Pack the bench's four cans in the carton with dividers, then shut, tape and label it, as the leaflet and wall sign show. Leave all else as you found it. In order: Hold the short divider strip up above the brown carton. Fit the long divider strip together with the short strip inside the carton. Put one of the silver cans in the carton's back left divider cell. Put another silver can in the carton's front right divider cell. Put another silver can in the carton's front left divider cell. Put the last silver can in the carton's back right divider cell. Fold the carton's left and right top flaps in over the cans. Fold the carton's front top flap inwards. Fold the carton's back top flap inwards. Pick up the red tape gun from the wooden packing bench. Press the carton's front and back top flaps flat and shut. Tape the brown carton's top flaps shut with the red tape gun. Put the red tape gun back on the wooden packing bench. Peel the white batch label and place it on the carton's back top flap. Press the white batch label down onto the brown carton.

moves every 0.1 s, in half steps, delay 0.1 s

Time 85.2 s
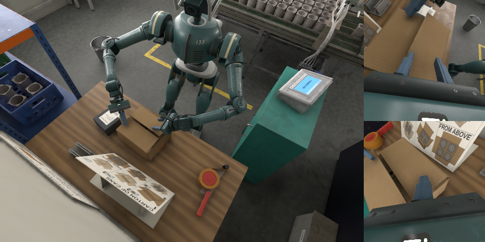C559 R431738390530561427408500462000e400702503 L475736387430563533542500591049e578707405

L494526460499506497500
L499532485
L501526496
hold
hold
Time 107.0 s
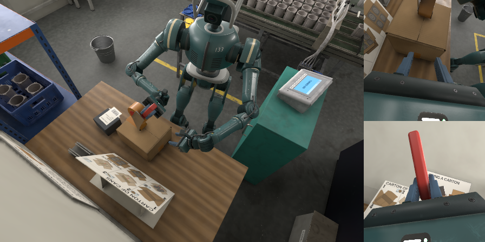C559 R466690374470451418431452554022e435724477 L503732365434564540552500586050e594702394

R561522454510500509500e537504451 L641488465
R558522456510500507500 L641488465
R558522456510500507500 L644490470
R558524456510500509500 L645492479
R556524457508500509500 L641496493
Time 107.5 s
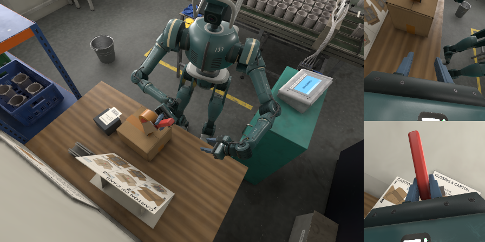C559 R483693362475456413438439549022e446725463 L543729357434564540552500586050e621701397

R555524459508500509500 L633500505
R555526459510498509500 L606500509
R555524459508498507500 L573500509
R548522463508500507500 L536500505
R541524469508500509500
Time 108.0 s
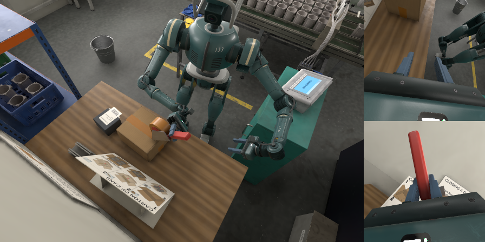C559 R498698350481462410446427542022e457724453 L575728358434564540552500586050e640699405

R538522472508500509500
R534522473508500509500 L498502499
R528522478509500511500
R519526485510500514500
R513530492510500514500
